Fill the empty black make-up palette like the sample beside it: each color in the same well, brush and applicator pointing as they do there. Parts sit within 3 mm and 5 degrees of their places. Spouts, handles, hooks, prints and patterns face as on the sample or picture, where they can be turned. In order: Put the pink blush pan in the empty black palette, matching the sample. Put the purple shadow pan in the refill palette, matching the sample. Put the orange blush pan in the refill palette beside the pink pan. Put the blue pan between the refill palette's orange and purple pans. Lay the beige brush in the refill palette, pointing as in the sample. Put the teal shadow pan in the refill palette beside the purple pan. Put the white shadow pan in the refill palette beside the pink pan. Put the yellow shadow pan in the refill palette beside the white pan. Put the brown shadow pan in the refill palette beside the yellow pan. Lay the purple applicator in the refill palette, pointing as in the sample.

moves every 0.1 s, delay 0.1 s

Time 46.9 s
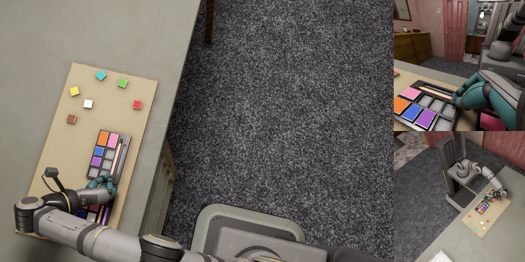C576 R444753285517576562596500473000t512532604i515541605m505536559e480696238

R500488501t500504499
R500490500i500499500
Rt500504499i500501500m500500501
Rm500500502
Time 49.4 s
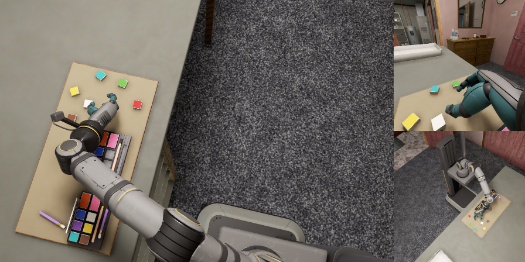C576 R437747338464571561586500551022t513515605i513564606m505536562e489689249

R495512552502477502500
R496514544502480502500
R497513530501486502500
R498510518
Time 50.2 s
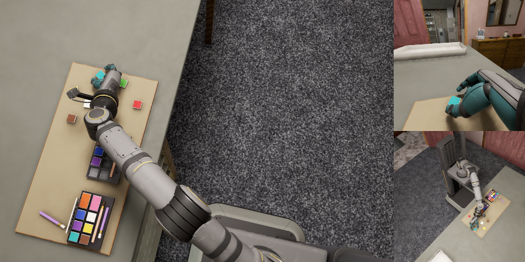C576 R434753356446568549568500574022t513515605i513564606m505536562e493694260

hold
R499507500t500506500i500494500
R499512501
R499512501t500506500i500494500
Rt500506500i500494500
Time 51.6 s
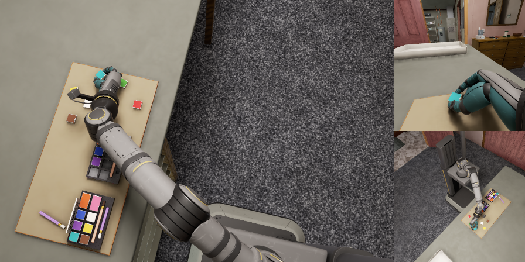C576 R434754356446568549568500574009t513524605i513555606m505536559e492694260

R500483452501489496500m500500497e508460464
R500487440500487495500
R500490433500486495500
R500493430500485495500
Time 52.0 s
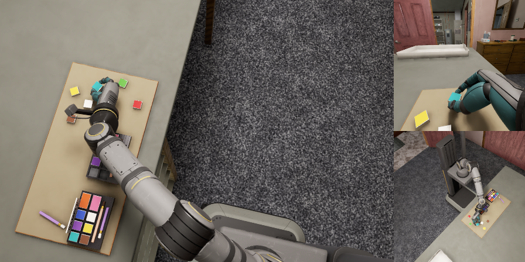C576 R434748343444570544559497580009t513524605i512555606m505537556e494683250

R500496429501484495500
R500500429501484494500
R500503429501484494500
R500506429501485494500
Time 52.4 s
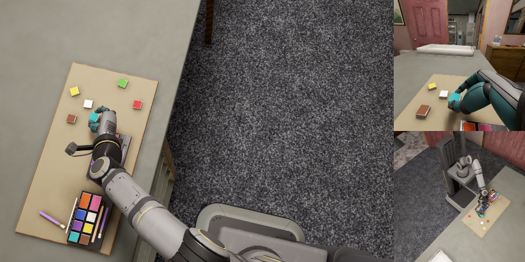C576 R433746321441573535545493589009t513524605i512555606m505537556e500673238

R500508430502485495500
R500511438502486495500
R500512448502488496500
R499512464501492497500
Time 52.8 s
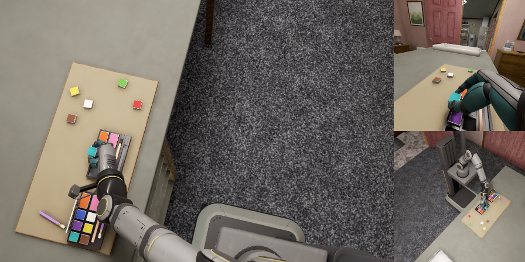C576 R433748299440576527529489595009t513524605i512555606m505537556e507667231

R499510479
R500507491
R500505497
hold
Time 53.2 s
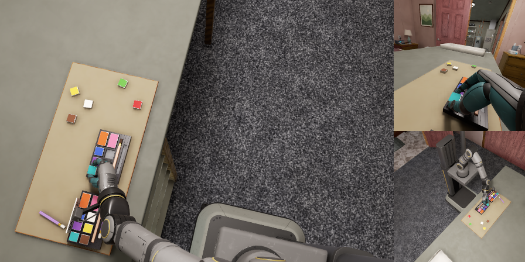C576 R433751289441577524523487597009t513524605i512555606m505537556e508666229

hold
hold
R499503500
R499504500
R498505499
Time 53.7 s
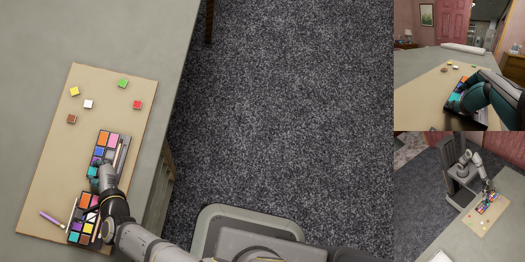C576 R433751289441577524522488597009t513524605i512555606m505537556e508667229

R498505499
R498505500
R499504500
hold
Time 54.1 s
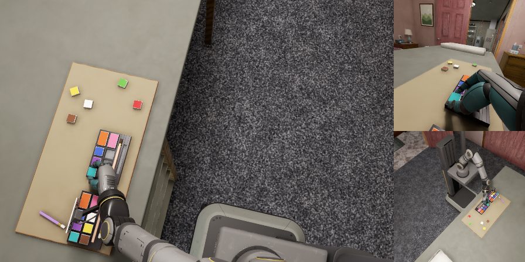C576 R433753289441577524522488597009t513524605i512555606m505537556e507667229

hold
hold
R500501501t501504499i501496499
R500501501500500499500t500499500i500500501
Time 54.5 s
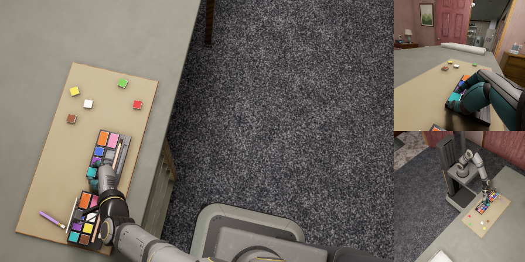C576 R433753289441577524522487597009t513524605i512555606m505537556e506667229

R500500501i500501500
R500499500t500499500i500502500
R499497501t500498500i500503500
R499493502t500497500i500504500
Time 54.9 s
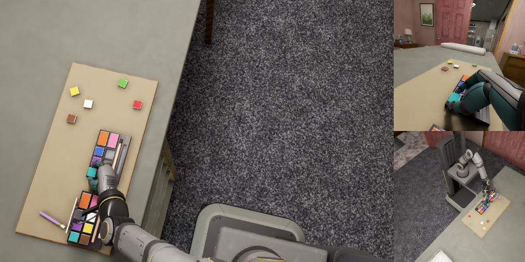C576 R433753289441577524522487597011t513522605i513556606m505536556e507667229

R499488510499499501500t500493499i500507499m500500502
R498484521499499502500
R496486539498498504500m500500505
R494489555497497505500t500498500m500500505
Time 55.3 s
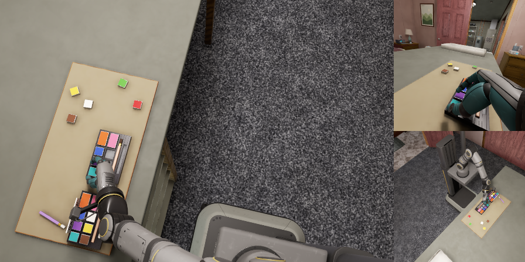C576 R432749291441577523522488597019t513517605i513562605m505536557e508666229

R493495567496496507500
R492500573496496507500
R492506575496496508500
R493512574496496507500
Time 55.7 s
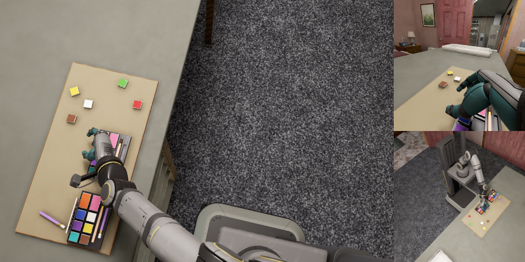C576 R430746309435574518519493598022t512515605i513564605m505536562e505669235

R495517567496497506500
R496519557496497506500
R497516540
R498513525
